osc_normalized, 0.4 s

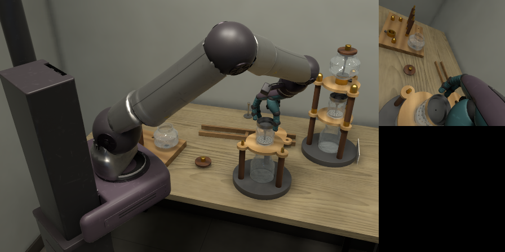R 524 -95 234, 1 -1 -100, 21 98 0, 69, tips 15 5 124, 24 88 126, 6 88 125, -10 41 62, -21 40 57. Base. Camera -327 -701 848, 56 64 -52, 74 -68 -3

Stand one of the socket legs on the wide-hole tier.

[-0.036, 0.082, 0.264, 0.014, 0.002, 0.027, 0.08, -0.001, 0.077, 0.000, 0.000, -0.077, 0.000, 0.000, -0.083, 0.000, 0.000, -0.011, 0.024, -0.003, -0.005, 0.013, 0.000, 0.000, 0.000]
